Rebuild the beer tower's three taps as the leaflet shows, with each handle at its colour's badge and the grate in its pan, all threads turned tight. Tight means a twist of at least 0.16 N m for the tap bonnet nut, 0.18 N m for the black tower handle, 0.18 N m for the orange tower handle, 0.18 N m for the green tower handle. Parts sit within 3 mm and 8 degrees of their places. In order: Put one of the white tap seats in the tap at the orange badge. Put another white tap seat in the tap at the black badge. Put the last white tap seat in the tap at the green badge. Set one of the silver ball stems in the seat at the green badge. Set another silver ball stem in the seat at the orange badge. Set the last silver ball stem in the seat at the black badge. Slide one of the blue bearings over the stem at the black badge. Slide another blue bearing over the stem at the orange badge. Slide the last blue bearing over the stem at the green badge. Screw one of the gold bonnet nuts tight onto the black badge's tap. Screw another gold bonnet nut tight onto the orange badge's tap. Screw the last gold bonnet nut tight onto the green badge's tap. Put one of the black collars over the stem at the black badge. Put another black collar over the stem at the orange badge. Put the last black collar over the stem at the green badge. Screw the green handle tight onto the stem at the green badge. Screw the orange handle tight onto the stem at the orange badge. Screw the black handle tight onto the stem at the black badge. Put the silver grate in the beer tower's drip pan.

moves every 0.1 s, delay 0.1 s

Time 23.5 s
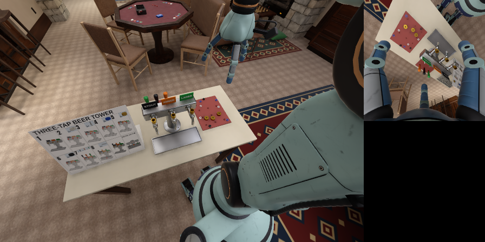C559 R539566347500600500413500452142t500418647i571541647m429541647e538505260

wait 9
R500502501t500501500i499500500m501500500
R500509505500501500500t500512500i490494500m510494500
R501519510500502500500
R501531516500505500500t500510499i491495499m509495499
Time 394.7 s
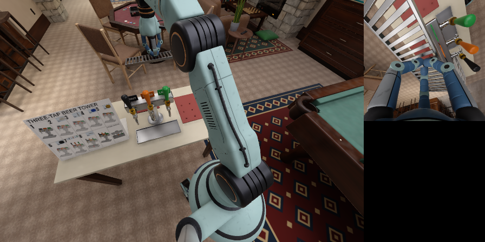C559 R467583396500600500432500427002t500489646i505503645m491505647e508538322

Rt499514492
Rt499514492
Rt499514492
Rt499514492
Rt499514492
R500499498t499514492
R500499491t499514492
R500499482501500500500t499514492
R500498470503500501500t499514492
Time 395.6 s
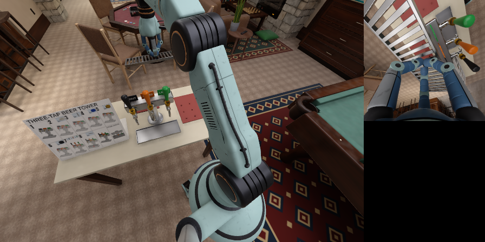C559 R467584395500600500432500427002t500489646i505503645m491505647e508536320

R500498460503500501500t498514492
R501497453503500501500t498514492
R501498452503500501500t498514492
R500499452503500501500t498514492
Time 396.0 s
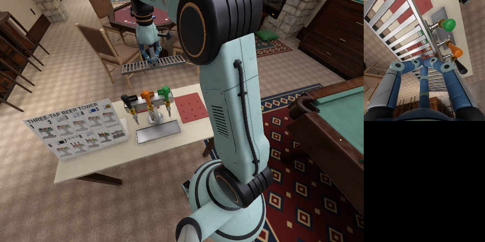C559 R467584379499600504432502427002t500489646i505503645m491505647e514521304

R500499451503500501500t498514492
R500498451503500501500t498514492
R500498450502500501500t498514492
R500498451502500501500t498514492
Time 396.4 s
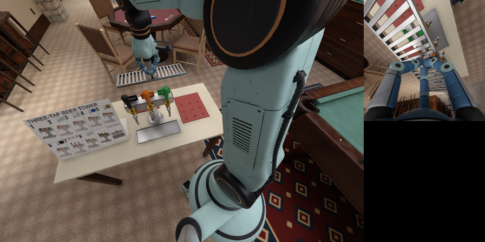C559 R466584358497599510432505427002t500489646i505503645m491505647e523510286

R500499451503499501500t498514492
R500500451503499501500t498514492
R500503452502500501500t498514492
R500513456502500501500t498514492
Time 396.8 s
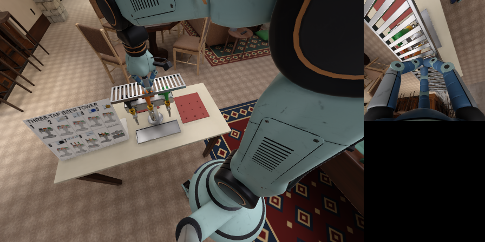C559 R466584337496599515433508427002t500489646i505503645m491505647e532506272

R500525463503500502500t498514492
R500536476503500502500t498514492
R501543487503500502500t498514492
R501546495504500503500t498514492
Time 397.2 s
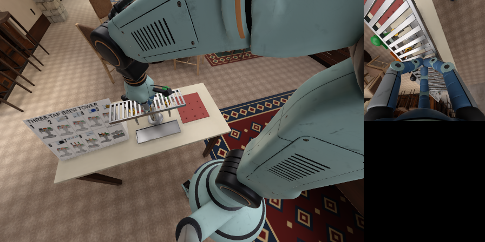C559 R466594322494598520432510427002t500489646i505503645m491505647e539504266

R500547498504500503500t498514492
R501547498504500503500t498514492
R501547498504500502500t498514492i496497497
R501548499505500502500t498514492
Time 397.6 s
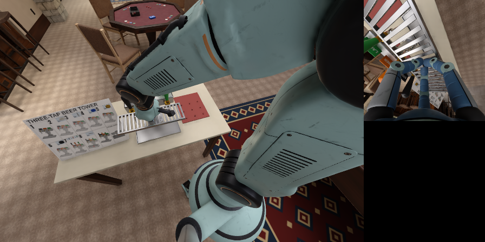C559 R466615320490596525432512428002t500489646i505503645m491505647e534505269

R501547499505500503500t498514492
R501544499504500503500t498514492
R501543499504501502500t499514492
R501540499503501502500t499514492
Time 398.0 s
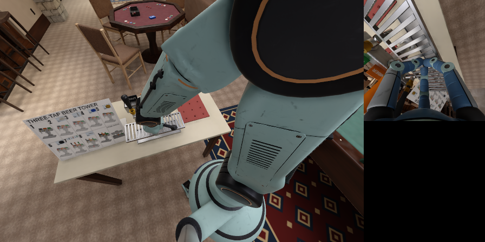C559 R466636320487594532431514429002t500489646i506502645m491505646e522508276

R501537499503500502500t499514492
R501536502504500502500t499514492
R499536506504500502500t499514492
R496535511504500502500t499514492
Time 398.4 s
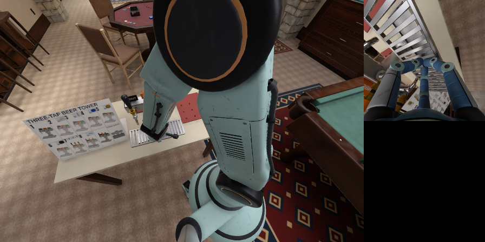C559 R466653320485592536431516430002t500489646i506502645m491505646e507515284

R494530515505501503500t499514492
R494525516505501504500t499514492
R494521518505500504500t499514492i495498498
R493519520505500504500t499514492
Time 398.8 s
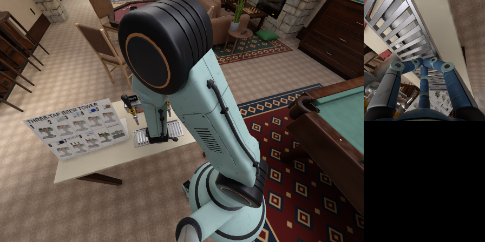C559 R464666325481589541430517431002t500489646i506502645m491505646e494526293

R492517521505500504500t499514492
R493516521505501503500t499514492
R494514519504501503500t499514492
R496510514503500503500t499514492
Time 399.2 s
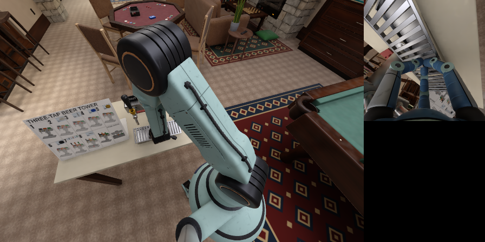C559 R461674334477585547428518432002t500489646i506503645m491505647e487535301

R498505508t499514492
Rt499514492
Rt499514492
Rt499514492
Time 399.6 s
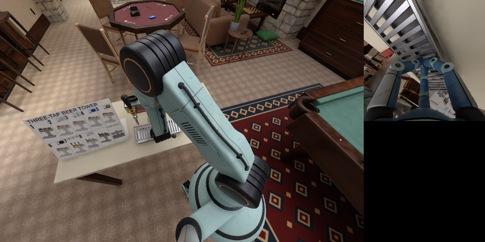C559 R460677338475584549428518433002t500489646i506503645m491505647e486539304

Rt499514492
Rt499514492
Rt499514492
Rt499514492
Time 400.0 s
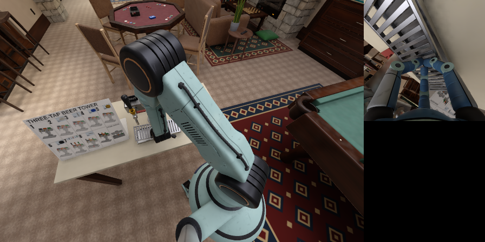C559 R460677338475584549428518433002t500489646i506503645m491505647e486539304

Rt499514492
Rt499514492
Rt499514492
R500500501t499514492
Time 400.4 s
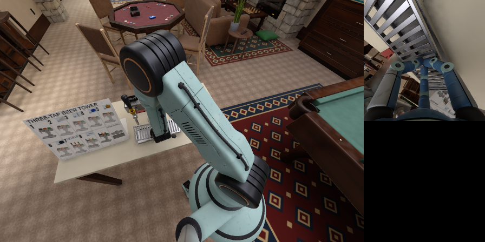C559 R460677338475584549428518433002t500489646i506503645m491505647e486539304

R498502504501501500500t499514492
R497505508t499514492
R496507510500501500500t499514492
R497508509t499514492
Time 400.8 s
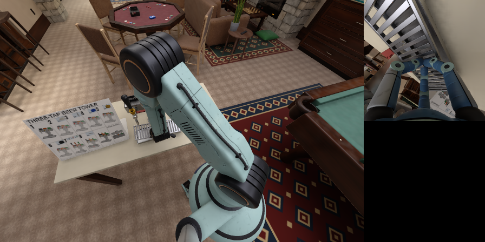C559 R459679340475583550427518434002t500489646i506503645m491505647e485540305

R498510505t499514492
R499511501t499514492
R500506500501500501500t499514492
Rt499514492
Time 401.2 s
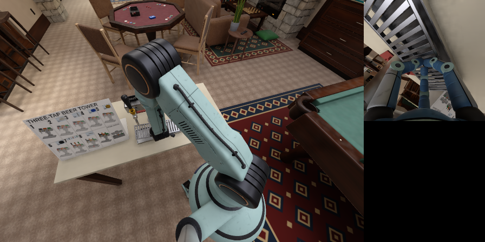C559 R458683343476584549427518434002t500489646i506503645m491505647e483545308

R500499500t499514492
Rt499514492
Rt499514492
Rt499514492
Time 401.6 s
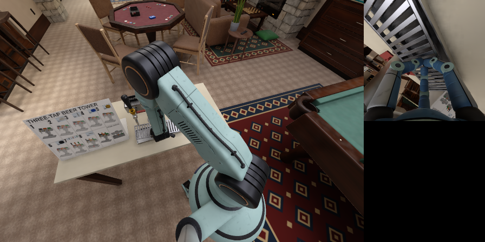C559 R458684343475583550427518434002t500489646i506503645m491505647e483545308

R501499500t499514492
R502499500t499514492
R503499500t499514492
R503500501t499514492
